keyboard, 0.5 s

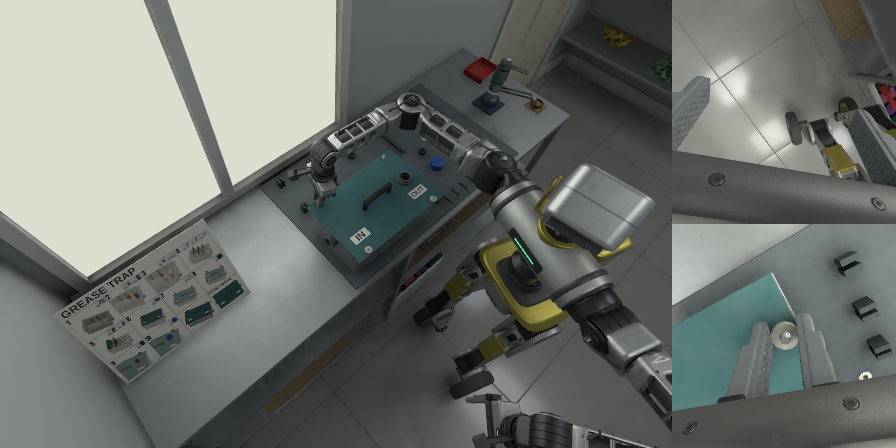R -41 1041 706, -9 99 -5, -44 0 90, 21. L 305 956 58, -30 95 9, 7 -7 99, 110. Base. Camera 1219, 1 86 51, 100 -1 0

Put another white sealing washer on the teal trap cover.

R> r2 w2 q1 z14
